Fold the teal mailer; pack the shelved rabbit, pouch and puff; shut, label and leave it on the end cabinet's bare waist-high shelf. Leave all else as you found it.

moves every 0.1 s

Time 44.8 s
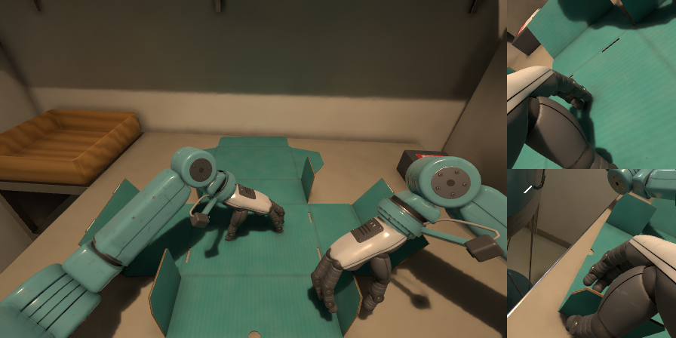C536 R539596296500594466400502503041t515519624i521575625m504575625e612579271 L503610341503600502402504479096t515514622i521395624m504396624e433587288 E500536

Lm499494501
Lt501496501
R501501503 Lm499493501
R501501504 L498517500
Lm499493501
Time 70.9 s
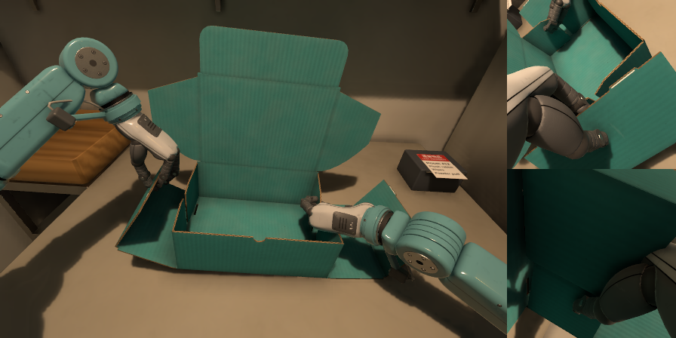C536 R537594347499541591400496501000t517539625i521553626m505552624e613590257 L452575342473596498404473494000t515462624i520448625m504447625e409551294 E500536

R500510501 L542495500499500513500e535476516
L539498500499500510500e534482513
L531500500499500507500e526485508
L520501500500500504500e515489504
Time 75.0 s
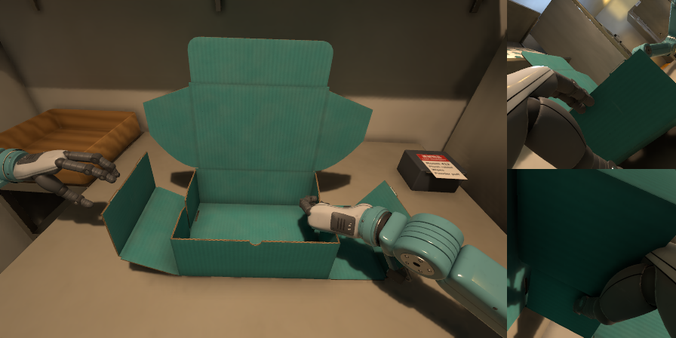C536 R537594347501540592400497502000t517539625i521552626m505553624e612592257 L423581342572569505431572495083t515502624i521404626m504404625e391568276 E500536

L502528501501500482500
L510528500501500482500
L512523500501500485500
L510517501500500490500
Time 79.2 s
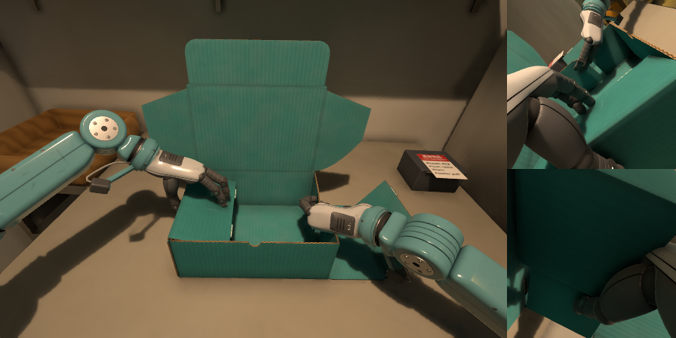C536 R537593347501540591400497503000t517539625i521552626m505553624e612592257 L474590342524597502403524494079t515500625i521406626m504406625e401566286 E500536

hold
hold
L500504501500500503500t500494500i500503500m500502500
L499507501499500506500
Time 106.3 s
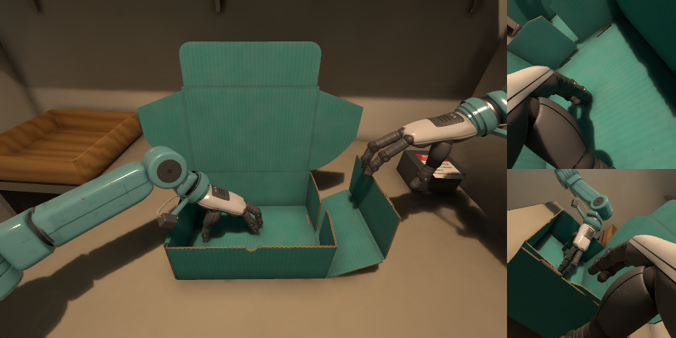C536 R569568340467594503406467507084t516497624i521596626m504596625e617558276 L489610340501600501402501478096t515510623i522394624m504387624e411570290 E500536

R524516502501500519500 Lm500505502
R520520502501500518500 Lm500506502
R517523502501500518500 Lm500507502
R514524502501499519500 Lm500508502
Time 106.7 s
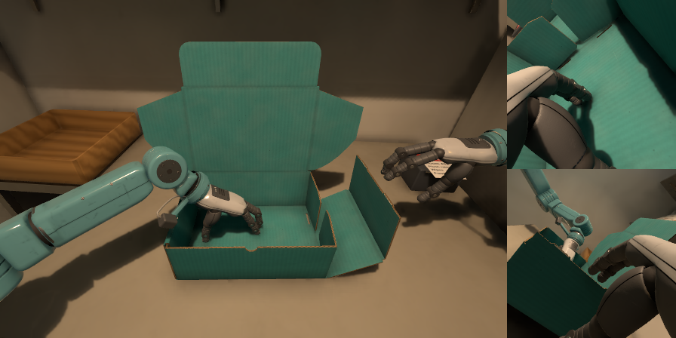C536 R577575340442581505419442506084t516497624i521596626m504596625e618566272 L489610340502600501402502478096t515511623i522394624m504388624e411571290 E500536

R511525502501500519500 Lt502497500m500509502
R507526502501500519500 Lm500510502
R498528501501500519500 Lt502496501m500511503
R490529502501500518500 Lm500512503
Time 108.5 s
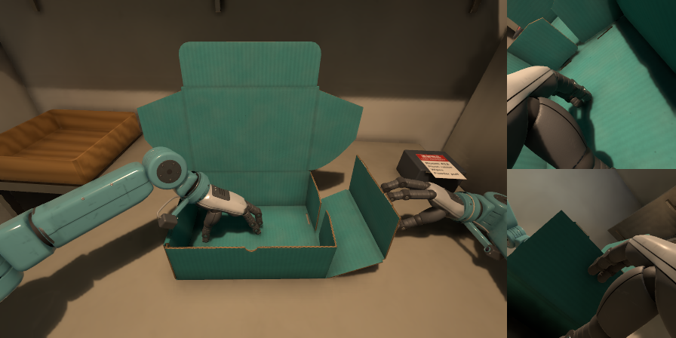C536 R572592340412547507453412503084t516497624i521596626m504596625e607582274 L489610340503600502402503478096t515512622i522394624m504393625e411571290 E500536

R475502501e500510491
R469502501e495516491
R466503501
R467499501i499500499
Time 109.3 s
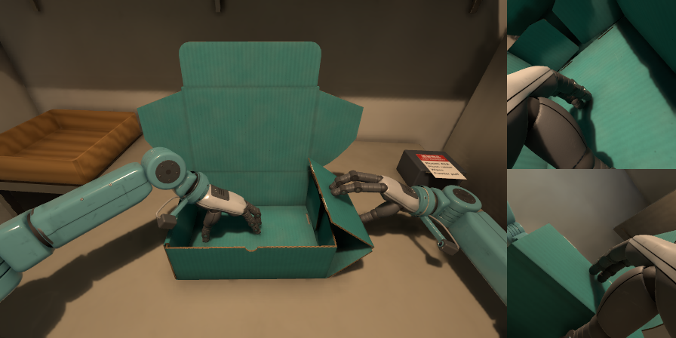C536 R547587339412548507452412503084t516497624i521596625m504596625e604590269 L489610340503600502402504478096t515512622i522394624m504395626e411571290 E500536

R468488502499500494500 Lt501495501m500515502
R468493502499500490500t500501500e502493505
R470497502499500487500e504489507
R474500501499500485500i501500501 Lm500514502
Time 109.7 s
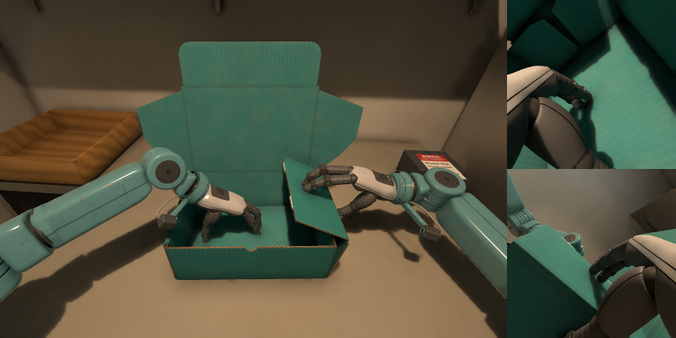C536 R536584339420559506441419504085t515496624i521596625m504596625e605587272 L489610340503600502402504478096t515512622i522394624m504395626e411571290 E500536

R481502502499500483500t500502501
R487504502498500482500t500502501
R490505503498501482500t500502501i500499500 Lm500513502
R491506503499501482500
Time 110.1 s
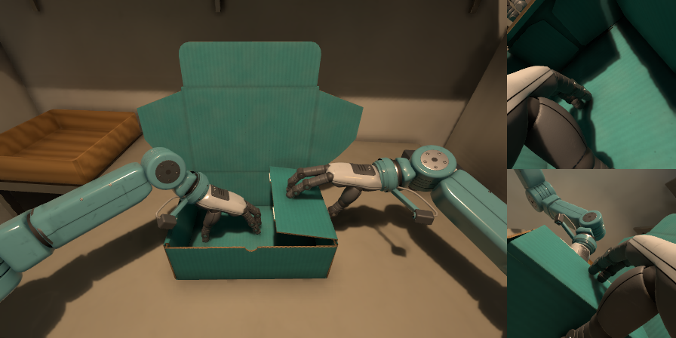C536 R530586340440580505420440506084t515497625i521596626m504596625e606580276 L489610340503600502402504478096t515512622i522394624m504395626e411571290 E500536

R492506502499500482500
R492506502498500482500t500503500 Lm500512502
R492506502498500481500
R494505502499500482500
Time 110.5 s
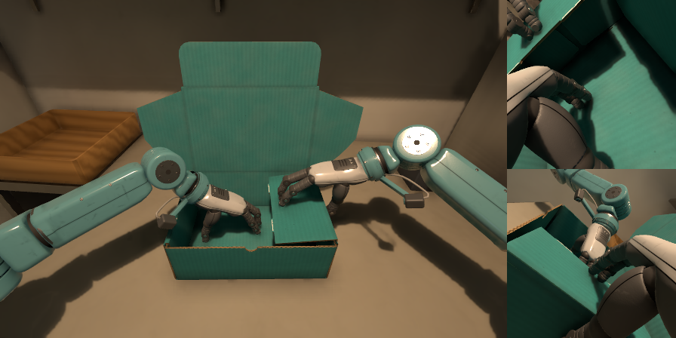C536 R528589340465594503407465507084t515497624i521596625m504596625e605573282 L489610340503600502402503478096t515512622i522394624m504395626e411571290 E500536

R495504502499500486500 Lm500511502
R497503502499500491500
R498502502t501503501
Lm500511502
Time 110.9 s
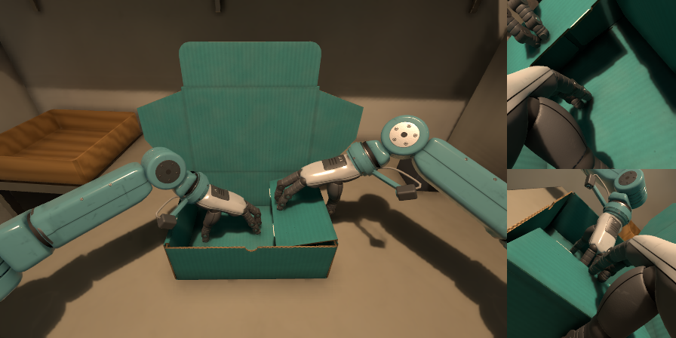C536 R528590340475597503403475507084t515497625i521596625m504596625e603569285 L489610340503600502402503478096t515512622i522394624m504395625e411571290 E500536

Lm500510502
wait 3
R500502502500500499500t501502500m500499500
R500505502499500497500t500499500i500495500m500495500e500495502 Lm500509502
R501507501499500494500
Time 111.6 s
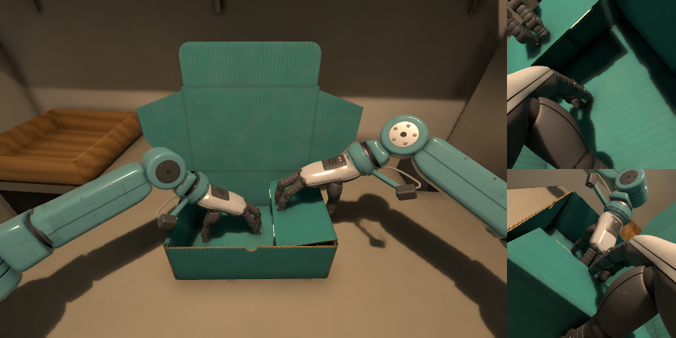C536 R528590340476597503403476507083t515497625i521596625m504596625e603568285 L489610340503600502402503478096t515512622i522394624m504395625e411571290 E500536

R502509501499500493500i500495500m500500501
R501509501499499493500i500495500m500502500
R501509502500499493500i500499500m500499500 Lm500509502
R501509502500500493500t500507501i500496501m500496500
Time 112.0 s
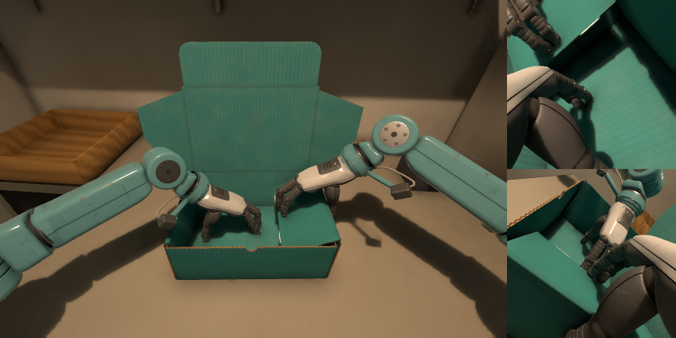C536 R529593339485599501401485507081t515496625i521590625m504594625e602567287 L489610340503600502402503478096t515512622i522394624m504394625e411571290 E500536

R501508502499500493500 Lm500508502
R501508501499499494500i500497500m500497500 Lt502495501
R501509501499499494500i500497500
R502508501499500494500i500497500m500498500
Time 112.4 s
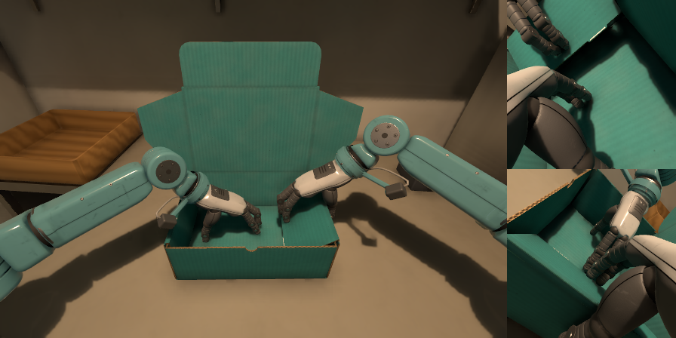C536 R530596339495600501400495506072t515502625i521588626m504590625e600565288 L489610340503600502402503478096t515511622i522394624m504394625e411571290 E500536

R502506502500500496500t500502500i500496500
R502505501500499498500
R502505501m500499500 Lm499508502
R503505501t500502500i500497500m500498500
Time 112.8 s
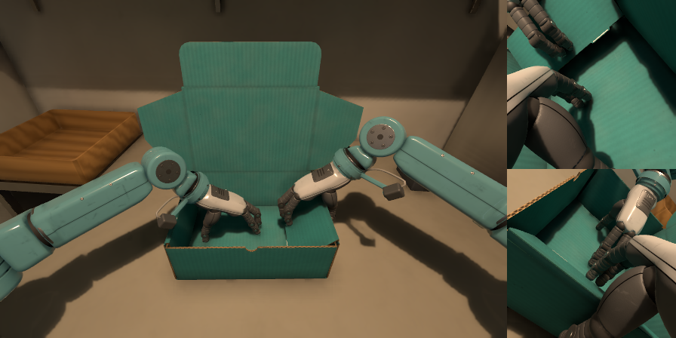C536 R531598339500600501400500505068t515504625i521585626m504588625e600565289 L489610340503600502402503478096t515511622i522394624m504394625e411571290 E500536

R503505501
R503505501t500503500m500498500
R503504502500499500500
R503504502t500503500i500497500m500498500
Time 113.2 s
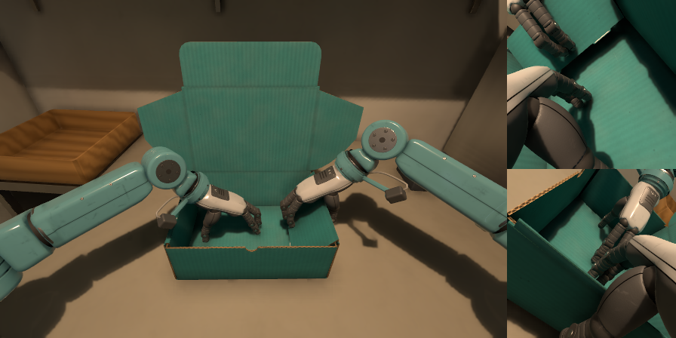C536 R532599339500600501400500505065t515506625i521584626m504587625e601566288 L489610340503600502402503478096t515511622i522394624m504394625e411571290 E500536

R503504501
R503505501m500498500
R503504501t500502500i500496500m500498500
R503504501500499500500m500498500
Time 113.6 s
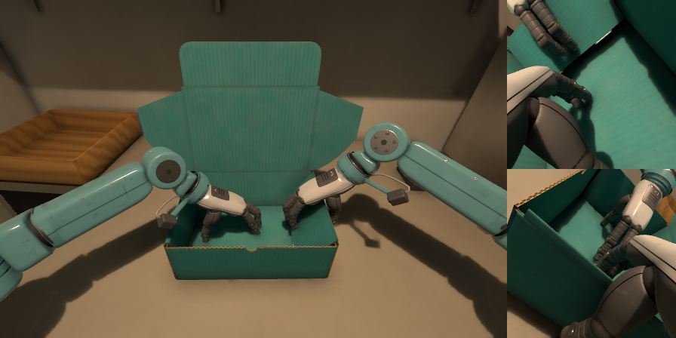C536 R533600339499600501400499505062t515508625i520583626m504585626e601566287 L489610340503600502402503479096t515511622i522394624m504394625e411571290 E500536

R503504501t500502499m500498499
Ri500496499m500498499
Rt500502499i501495499m500497499
Rt500504500i501494500m500495500
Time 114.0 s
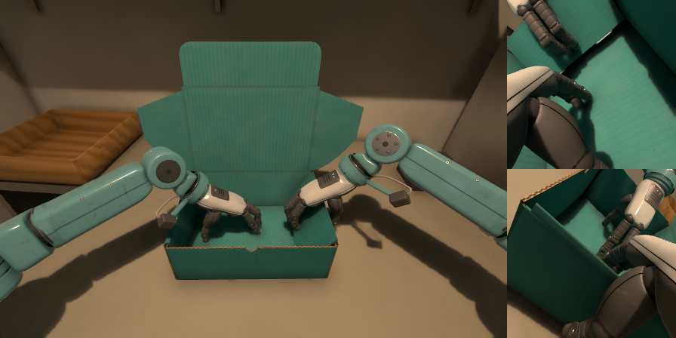C536 R534601339499600501400499504057t515510625i521582625m504583625e602567287 L489610340503600501402503478096t515511622i522394624m504394625e411571290 E500536

Rt500504500i500493500m500495500 L500501502500500500500
Rt500504500i500493500m500495500
Rt500504500i500493500m500495500
Rt500504499i500494499m500495500 Lm500502501
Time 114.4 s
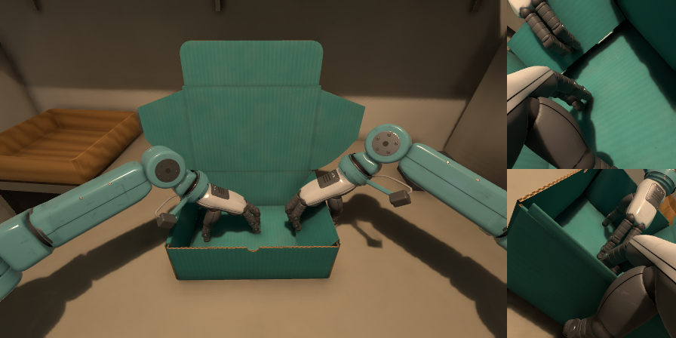C536 R534601339499600501400499504049t515514625i521577625m504579625e602567286 L489609340503600502402504479096t517509623i522394624m504398627e411571290 E500536

Rt500504499i500493499m500495500 Lt500498500m500501501
Rt500504499i500493499m500495499
Rt500503500m500495500 Lt499499500m501500500
Rt500503500i500494500 L498506499499500501500m500500499
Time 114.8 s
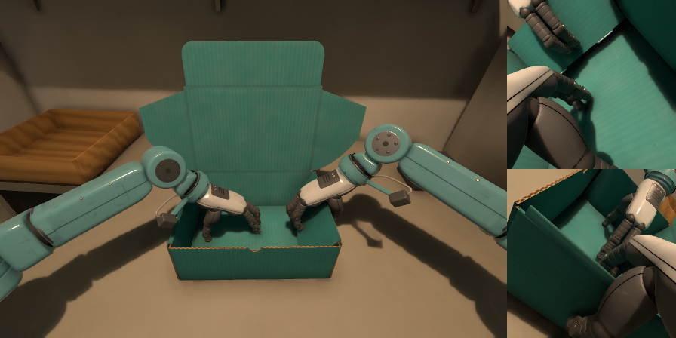C536 R534601339499600501400499504041t515519624i521574625m504575625e602567286 L490609340503600502402504479096t517507623i522394624m504397627e411571290 E500536

R503503501t500504500i500493500m500496500 L496514498498499503500t498500500m500499499
R505504501499499499500t500506499i500493499m500495499 L495520497497499504500
R505505501t500507499i500491498m500494498 L495521497m501499500
R504506501t501507499i500490498m500493498
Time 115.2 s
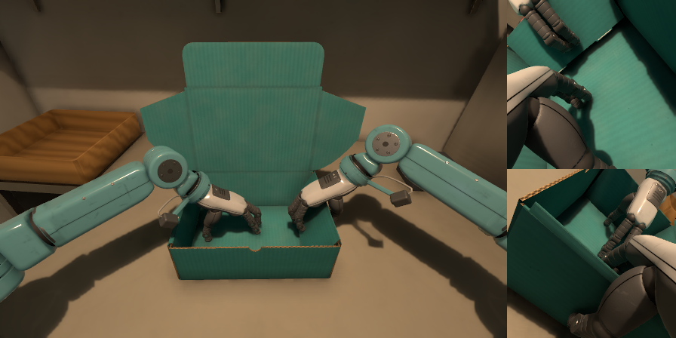C536 R535602339500600501400500503036t515522623i521572626m504574626e602567287 L489610340501600501403502477096t515506623i522394624m504395625e412571291 E500536

R505506501i500490498 Lm501500501
R505505501t501506499i500490498m500494499
R504505501499499500500t500506499i499490498m500494499 Lt500501500m501500502
R504505501t500508499i499488498m500492499 Lm501499502
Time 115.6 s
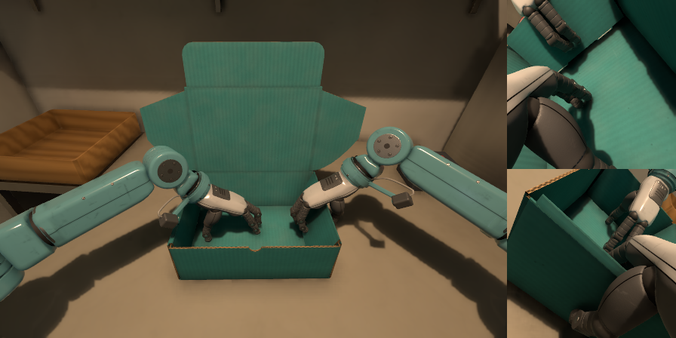C536 R536603339500600501400500503029t516526623i521569625m504571625e602567286 L489610340501600501403501477096t515505623i522394624m504395624e412571291 E500536

Rt500508499i500487497 Lt501501500
Rt501509498i500487497m501492498
Rt501510498i500486497m501492498 Lt501502500
Rt501511497i500486496m500491497
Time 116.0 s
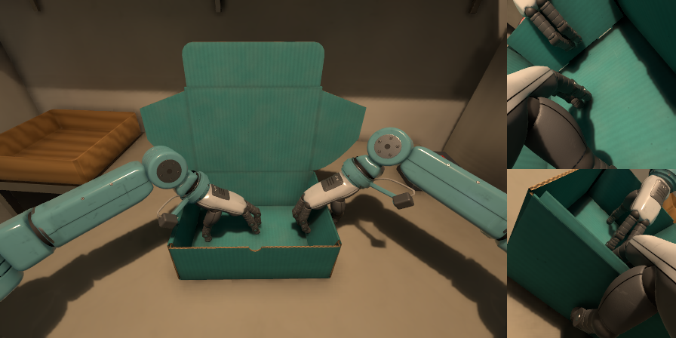C536 R537603339499600500400499502022t516529623i521566625m504567625e602567286 L489610340501600501403502477096t516505623i522394624m504394625e411571290 E500536

Rt501513497i500485496 Lt501502500
R501503501t501514496i499485495m500492497
Rt501515496i499485495m501492497 Lm501498501
Rt501516495i499484494m501491497 Lt502502500
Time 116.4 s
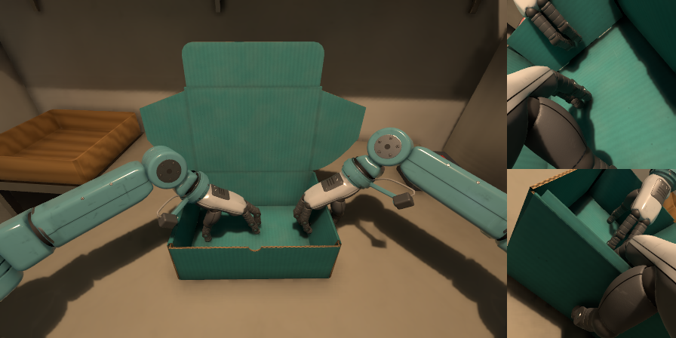C536 R537603339500600500400500502018t516531623i521563625m504564625e602567286 L489610340501600501403502477096t516505623i522394624m504394625e411571290 E500536

Rt501517495
Rt501518495i499483494m500491497
Lm500498501
Rt502520494i499482494m500490497
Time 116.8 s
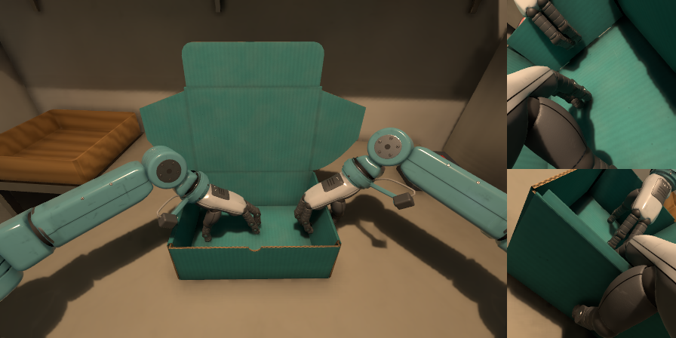C536 R537604339500600500400500502014t515532623i520561625m504562625e602567286 L489610340501600501403502477096t516505623i522394624m504394625e411571290 E500536

Rt502520493i500482493 Lt502502500m500497501
Rt502521492i500481492
Rt502522492m501491496 Lt503502500
hold
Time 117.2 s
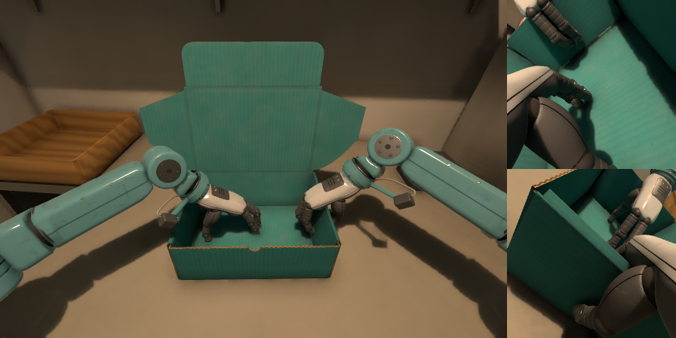C536 R537604339500600500400500502011t515533622i521559625m504560625e602567286 L489610340501600501403502477096t516505623i522394624m504394625e411571290 E500536

Rt502523491i499481492
Rt503524490i499480491m500490495
Lm500496501
Lt503502500
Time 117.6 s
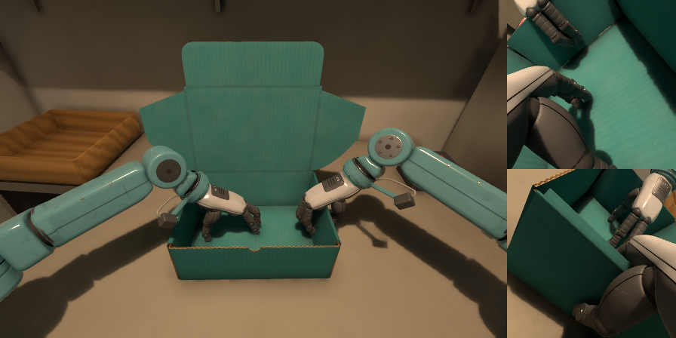C536 R537604339500600500400500502010t516534622i521558625m504560625e602567286 L489610340501600501403502477096t516505623i522394624m504394625e411571290 E500536

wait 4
Lm500495501
hold
hold
Lm500495500
hold
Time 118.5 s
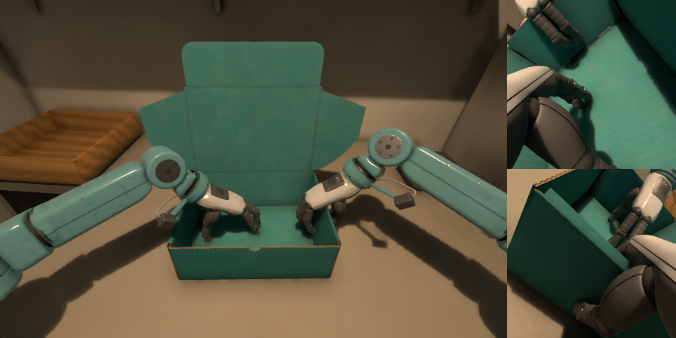C536 R537604339500600500400500502009t516535622i522558625m504559625e602567286 L489610340502600502403502478096t516505623i522394624m504394626e411571290 E500536

hold
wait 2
R501504501t502519493i498483492m500492496 Lm500495500
R503507500t501515495i499486494m500494497
R503512501t501511497i499488495m500495497
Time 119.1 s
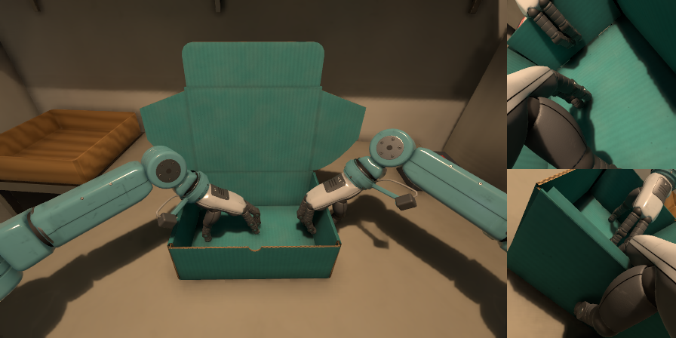C536 R538604339500600500400500502007t515536621i520558624m504559624e603568286 L489610340501600502403502478095t516504623i522394624m504394626e411571291 E500536

R502517501t501507499i500489496 Lm500495499
R501519501t501505499i500492497m501497499
R502520501t501506498i500496499m500500501 L497521498
R502521501t501509498i500494499m500498501
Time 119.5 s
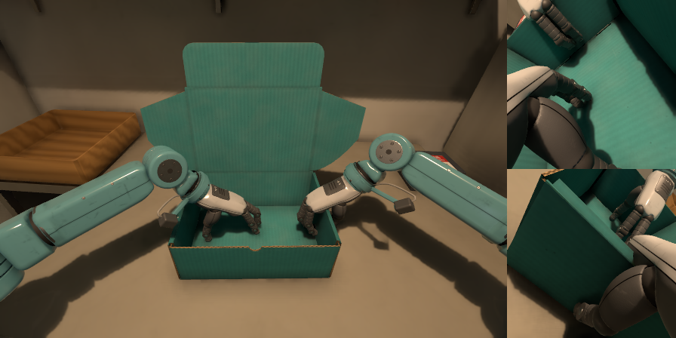C536 R538606340499600501400499502006t515535622i521554623m504556623e603569286 L489610341501600501403501477095t516504623i522394624m504393625e412571291 E500536

R503523501t501509498i500495499
R503523501t501508498m500498500 Lm501496501
hold
hold
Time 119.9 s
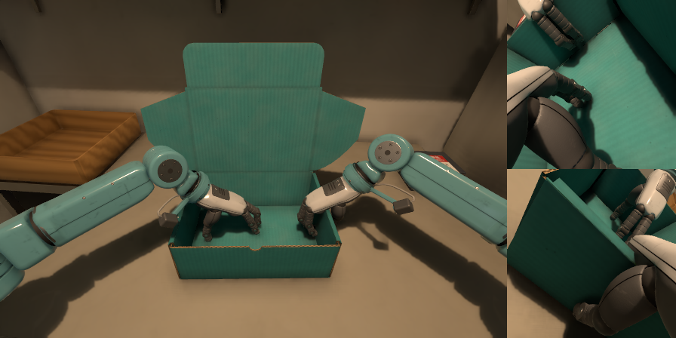C536 R538606340500600501400500502005t515535623i521554624m504556624e603569286 L489610341501600502403501477095t516503623i522394624m504393625e412571291 E500536

Rt501508498m500499500
Lm501497500
hold
Ri499496499
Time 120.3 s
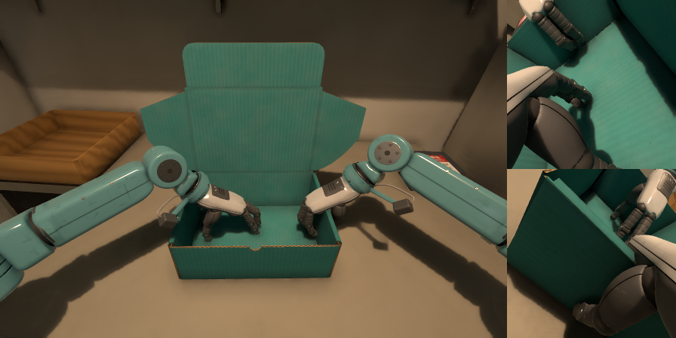C536 R538607340500600501400500502005t515534623i521554624m504556624e603569286 L489610341501600502403501477095t515503623i522394624m504393625e412571291 E500536

R503513500t502517494i499490496m500496498 Lm501497501
R503501500t503526489i499484493m500493497
R503492501t504526488i499483492m501493496
R502487501t504527488i497481491m501490496
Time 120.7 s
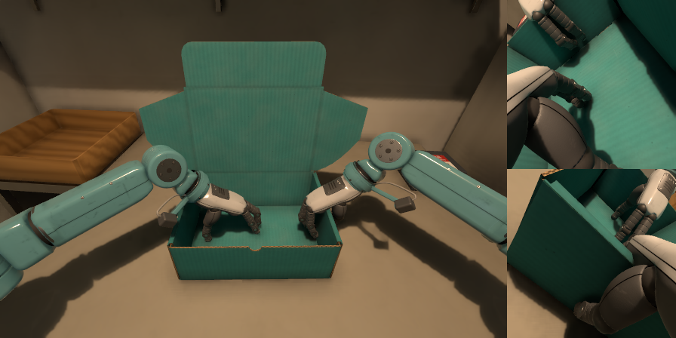C536 R538606339501600500400501502004t515536623i524554624m504556624e603568285 L489609340501600501403501477095t517504623i522394624m505394625e411570290 E500536

R501484501i494480490m501489495
R501485502
Rt503528487i495481491m500490495 Lm498498501
R501491503
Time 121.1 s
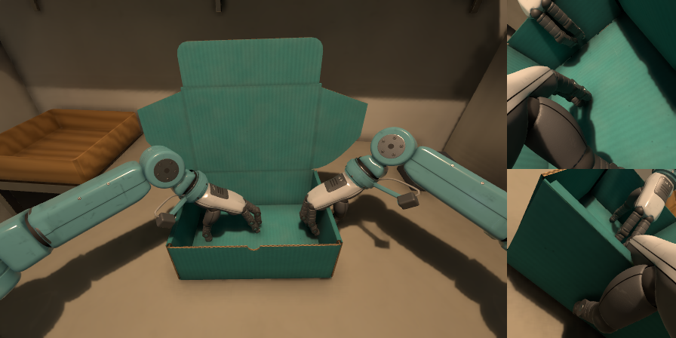C536 R539603338501600499400501502004t516536623i523554625m505555625e603568286 L489609340503600502403504478095t517503623i522394624m506393625e411571290 E500536

R501491503 Lm497498501
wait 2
Lm496498502
hold
Lm496499502
R501494502t502525489i495482492m500491496
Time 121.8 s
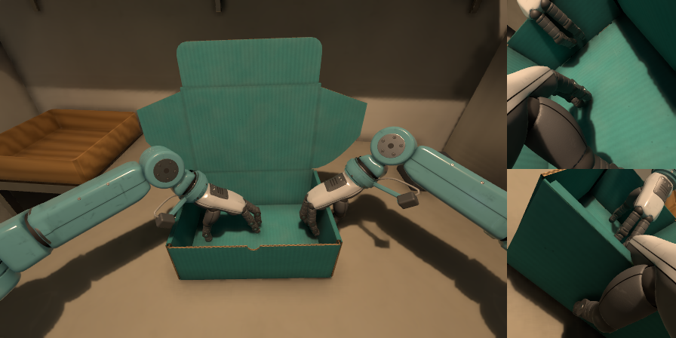C536 R538603338501600499400501502004t516537623i525555625m504556625e603567286 L489609340504600502402504478095t517504623i522394624m505393625e411571290 E500536

R501501502t502520491i495485493m500492496
R501508503t501517493i496487494m501493496 Lm496499501
R500511503t502514495i498488495m501494497 Lm496498501
R500511503t502513496i499489496
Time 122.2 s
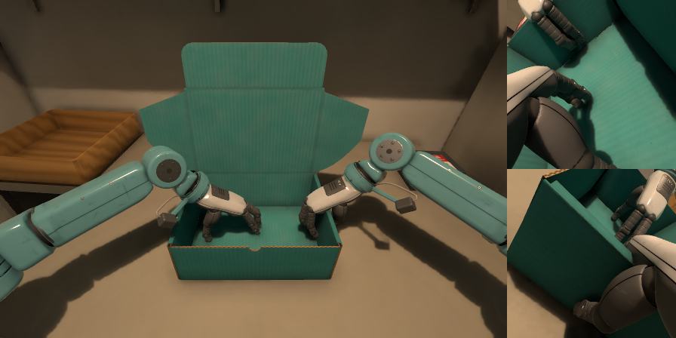C536 R538606339500600500400500502004t515536623i521554625m504555625e603569285 L489610340502600501402502479095t516504623i522394624m503394626e411571291 E500536

R501515503t501512496i499491496m500496498
R501518503t501512496i499492497m500497499
R501520503t501511496m500497499 Lm498499500
R502522503 Lm499499500
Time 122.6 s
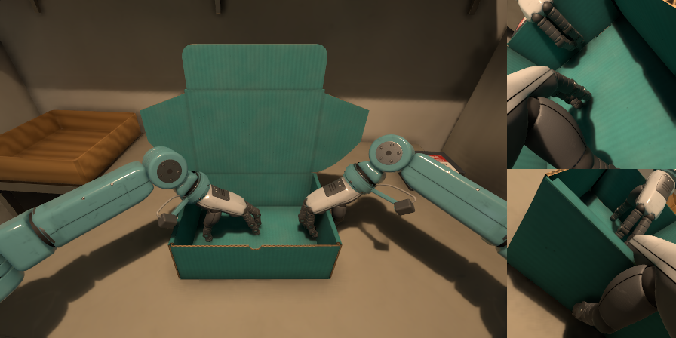C536 R538606340499600501400499502005t516535623i521554625m504555624e603570286 L489610340501600502402502478095t515504623i522394624m502393626e411571291 E500536

R502523502
R502524502t500511497 Lm500499501
R502525502
R502526502
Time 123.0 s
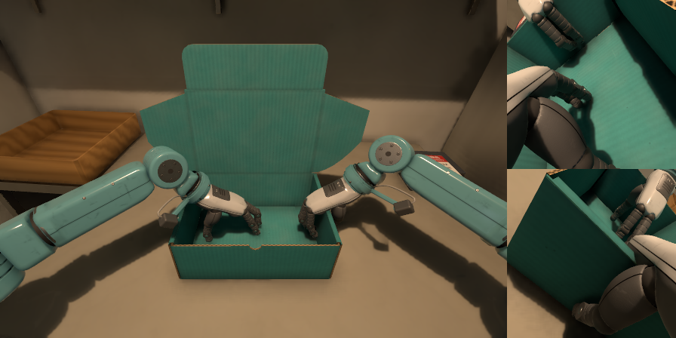C536 R538607340499600501400499502005t516534623i521553625m504554624e603570286 L489610340501600502402501478095t515504623i522394624m503393625e412571292 E500536

R502527502i499494498 Lm500500501
R502527502
Rt501511497 Lm501500501
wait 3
Lm501501501
hold
hold
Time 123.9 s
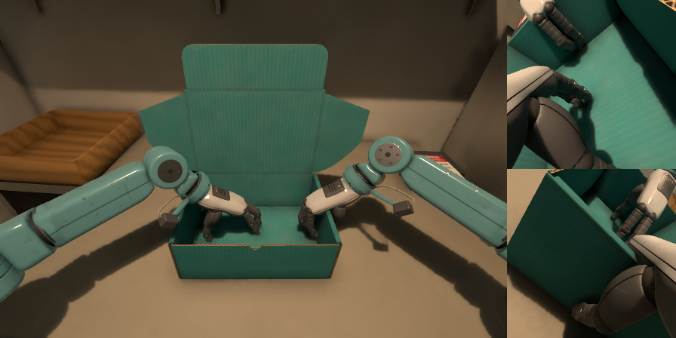C536 R538607340499600501400499502005t516533624i521553625m504554624e603570286 L489610341501600502403501478095t515504623i522394624m504393625e412571292 E500536

hold
hold
Lm501502501
hold
hold
hold
hold
hold
Lm501503501
hold
hold
hold
hold
hold
hold
Lm501504502
hold
hold
hold
hold
hold
hold
Lm501505502
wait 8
Lm501505502
hold
hold
hold
hold
Lm501506501
hold
hold
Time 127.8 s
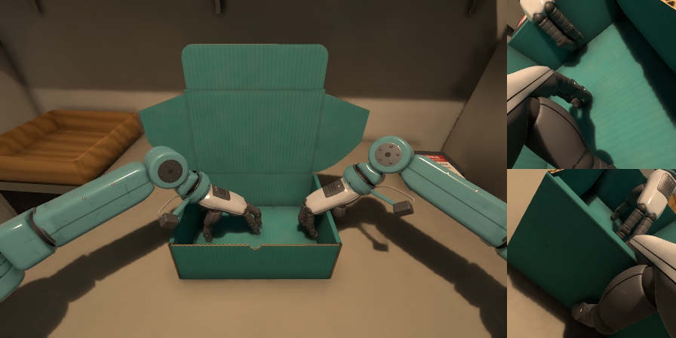C536 R538607340499600501400499502005t516533624i521553625m504554624e603570286 L489610341501600502403501478096t515504623i522394624m504393625e412571291 E500536

hold
hold
Lm501506502
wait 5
R503522502t500509497i500496498m500499499
R503518502t500503499i500499499m500499500e502502498
R502514502t500499500i500501500m500501500
R502510502t500498500m500501500 Lm501506503
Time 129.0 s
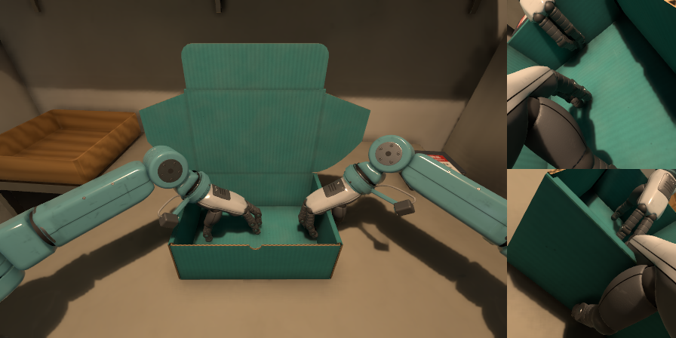C536 R538607339499600501400499502006t516533624i521554625m504555624e603569286 L489610340501600501403501478096t516504623i522394624m504393625e412571291 E500536

R502507502t500498500i500501500m500502500
R502502502t500497500i500502500m500502500
R502484501t500494500i500507500m500508500 Lm500506502
R502462501500501500500t500489501i500517500m500514501
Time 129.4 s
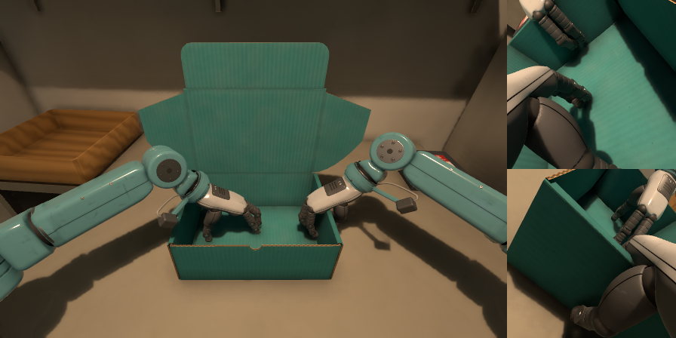C536 R538606338500600500400500502012t516530624i521557625m504557624e603568285 L489609340502600501403502478096t516505623i522394624m505394626e411571290 E500536

R501448501t500485501i500523499m500518501
R501449500499502501500t500482501i500521500m500519501
R504460502498507502500t500481500i500517500m500518500 Lm499505501
R508471503497512504500t500481500i500515501m500518500
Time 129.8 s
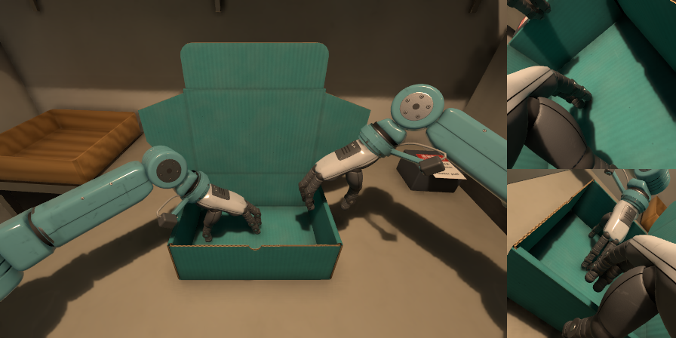C536 R539585338499600500400499505052t515513625i521581625m504579626e605559287 L489610340502600501402502478096t516505623i522394624m505394626e411571290 E500536

R512482504496518506500t500483500i500516501m500518500e515493490
R513490505494522507500t500484498i500516499m500518499e519497485 Lm499504502
R515494505494524508500i500511499m500514500 Lm499504502
R515496505494524508500i500507499
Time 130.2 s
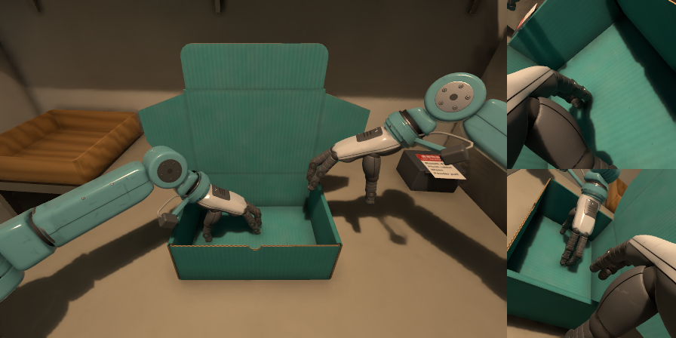C536 R544577339490599495406492532095t516491624i521601625m504601625e612558282 L489610340501600501402502478096t516505623i522394624m504394625e411571291 E500536

R515495506495524508500m500503500
R515495505495524508500
R515494505495524508500
R515494505494524508500
